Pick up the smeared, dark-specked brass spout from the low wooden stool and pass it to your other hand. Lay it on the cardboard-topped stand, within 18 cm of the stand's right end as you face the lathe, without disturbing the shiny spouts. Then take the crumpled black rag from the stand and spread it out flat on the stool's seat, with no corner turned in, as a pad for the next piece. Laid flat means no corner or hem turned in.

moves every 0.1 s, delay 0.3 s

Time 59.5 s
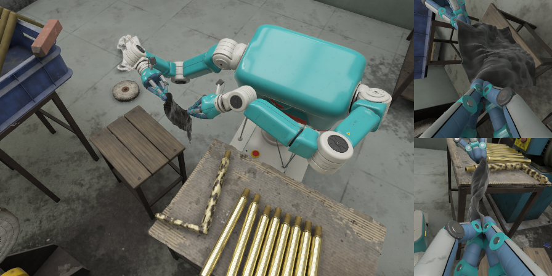C556 R463699436557531424424554464000t500495623i506500628m500506628r494500628e472735509 L490691410426561529560539569000t500503625i506500628m500492628r493500627e587665351

R498520508509504503500 L500526504498506503500
R498524505507503502500 L499525502497505503500
R498527503505502501500 L499524502497504502500
R499529503503501500500 L499521502498504502500
R499526502502501500500 L499518501498503502500
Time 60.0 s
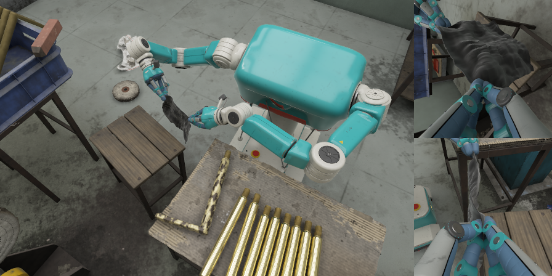C556 R461708442546554429416553485000t500495623i506500628m500506628r495500628e474726521 L490707413426557537566548557000t500503625i506500628m500492628r493500627e587676350

R499521501 L500515501499503501500t500479486i465500477m500536476r531500477
R500514501501500500500 L500509501499502500500t500480487i467500479m500534478r529500479
R500508501t500530474 L500505500499501500500r529500480
hold
L500500500m500534479
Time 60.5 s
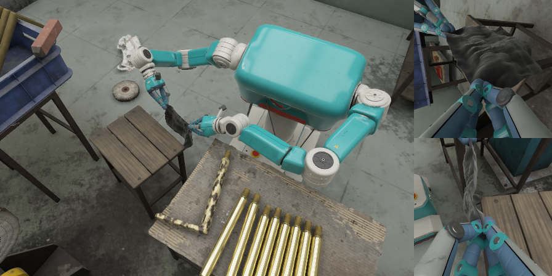C556 R460723443544558432416553490000t500496623i507500628m500506628r495500627e480731524 L489719414427556540568553551000t500503625i506500628m500492628r493500627e587684350

hold
hold
hold
hold
hold
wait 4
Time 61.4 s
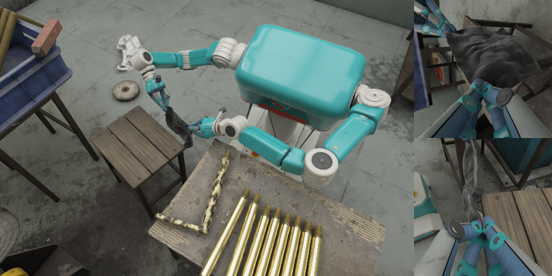C556 R460726444544559432416553491000t500496622i507500628m500506628r495500627e481731524 L489721414427556540569553550000t500502624i506500628m500492629r493500627e587684351

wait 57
R503500500 L503498501500499500500
R506502500501501500500 L506498501500497500500
R509504499501502499500 L509499500499495499500
R511506497501502498500e508507499 L509498499499494499500
R507508492502503497500 L503496494500493500500
R501509487504504496500 L496497489500494500500
R494510482505504495500 L488498484500495499500
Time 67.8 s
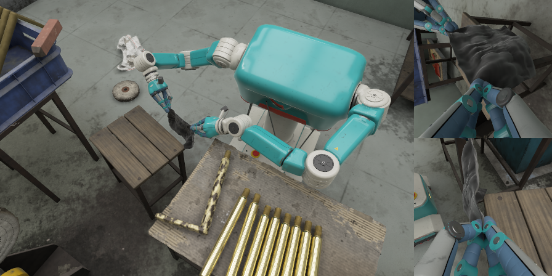C556 R463727443544559432416554493000t500495623i507500628m500506628r495500627e482732525 L492721414426557536566553553000t500502624i506500628m500492629r493500627e588685350

R489511478505505495500 L482497480500496500500
R488512477506506495500 L479497479500496501500
R489513476506506495500 L479498479500495501500
R489514475507505495500 L480498479500494501500
R489515474508505495500e484501477 L480500479500493502500
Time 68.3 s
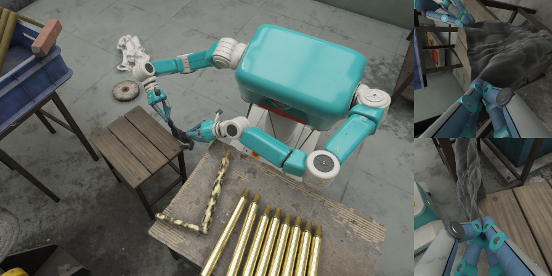C556 R461733435544560433420560502000t500495623i507500628m500506628r495500627e480733520 L488720407423557529561553559000t500502624i506500628m500492629r493500627e588685350

R490515474508505494500 L481500480500493503500
R491514476507504494500 L482501482500494503500
R493510482505503496500 L486500486500495502500
R495506488504502498500 L491499491500496501500
R498502494 L496498496
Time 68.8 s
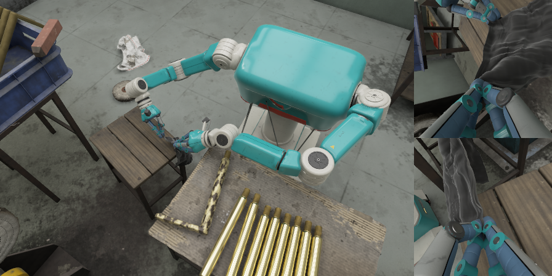C556 R455743420544565439429567520000t500495623i507500628m500506628r495500627e471733509 L475720394418554519552554566000t500502624i506500628m500492629r493500627e585686353

hold
hold
hold
hold
hold
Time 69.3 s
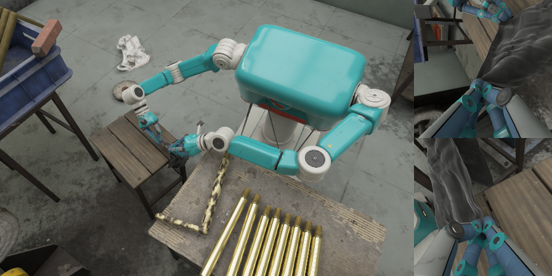C556 R453746415545567441431568525000t500495623i507500628m500506628r495500627e468733504 L472720390417553516548555569000t500502624i506500628m500492629r493500627e583687355

hold
hold
hold
hold
hold
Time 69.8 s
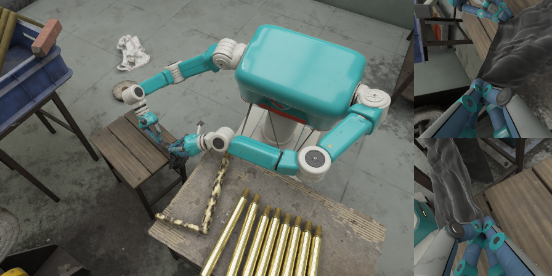C556 R453746415545567441431568525000t500495623i507500628m500506628r495500627e468733504 L472720390417553515548555568000t500502624i506500628m500492629r493500627e583687355

hold
hold
hold
hold
hold
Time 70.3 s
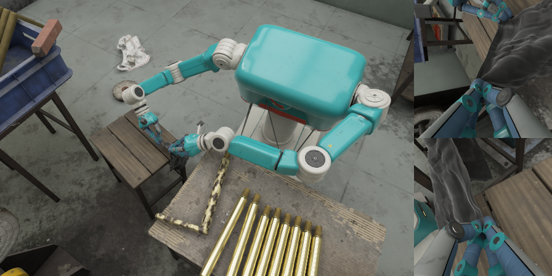C556 R453746415545567441431568525000t500495623i507500628m500506628r495500627e468733504 L472720390417553515548555568000t500502624i506500628m500492629r493500627e583687355

hold
hold
hold
hold
hold
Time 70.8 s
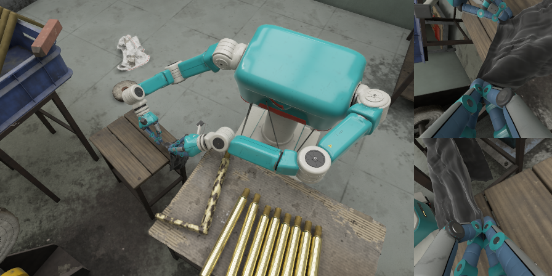C556 R453746415545567441431568525000t500495623i507500628m500506628r495500627e468733504 L472720390417553515548555569000t500502624i506500628m500492629r493500627e583687355

hold
hold
hold
hold
hold
hold
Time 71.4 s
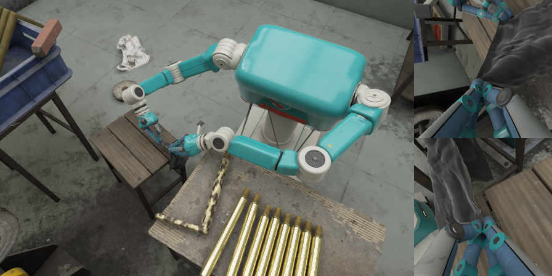C556 R453746415545567441431568525000t500495623i507500628m500506628r495500627e468733504 L472720390417553515548555569000t500502624i506500628m500492629r493500627e583687355

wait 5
Lt500481488i468500480
Lt500488492i476500486m500526485r521500486
Lt500504498i496500495m500506493r503500494
Lt500515500i511500496m500489497r489500497
Lt500516499i517500497m500488494r487500497
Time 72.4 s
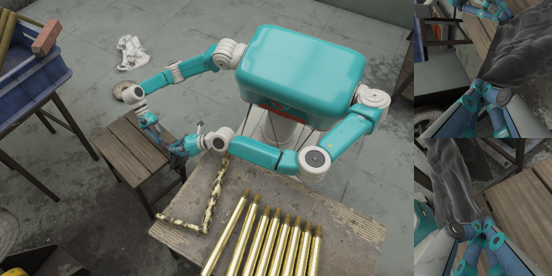C556 R453746415545567441431568525000t500496623i507500628m500506628r495500627e468733504 L472720390417553516548555569000t500502624i506500628m500492629r493500627e583687355

Lt500514500i516500495m500487495r486500498
Li509500498m500492498r493500500
Lt500502500i502500499m500497500
Li499500501m500500501
hold
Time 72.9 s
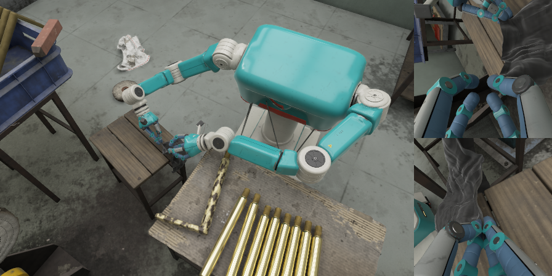C556 R453746415545567441431568525000t500495623i507500628m500506628r495500627e468733504 L472720390417553515548555569021t500518623i518500624m500483623r483500623e583687355

hold
hold
hold
hold
hold
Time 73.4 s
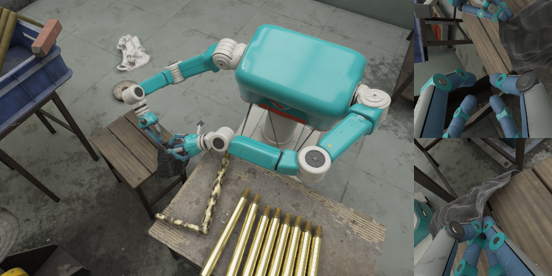C556 R453746415545567441431568525000t500495623i506500628m500506628r495500627e468733504 L472720390417553515548555569027t500520623i520500623m500480623r480500623e583687355

hold
hold
hold
hold
hold
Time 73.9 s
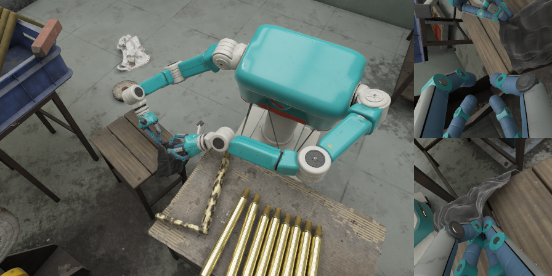C556 R453746415545567441431568525000t500495623i507500628m500506628r495500627e468733504 L472720390417553515548555569026t500520623i520500623m500480623r480500623e583687355

hold
hold
hold
hold
hold
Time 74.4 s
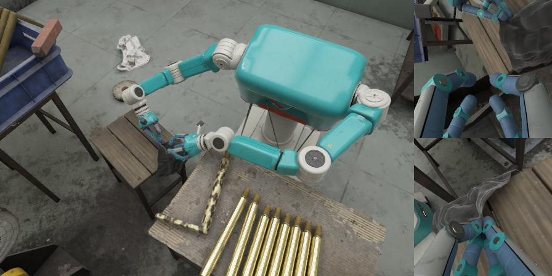C556 R453746415545567441431568525000t500495623i507500628m500506628r495500627e468733504 L472720390417553515548555569026t500520623i520500623m500480623r480500623e583687355

hold
hold
hold
hold
hold
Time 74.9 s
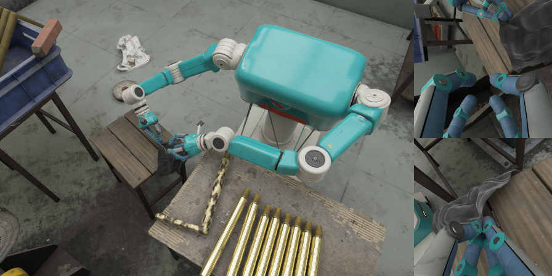C556 R453746415545567441431568525000t500495623i507500628m500506628r495500627e468733504 L472720390417553515548555569026t500520623i520500623m500480623r480500623e583687355

hold
hold
R497500502501501500500 L500495501
R492501503502502501500 L500490501
R486502504504503501500 L499483501
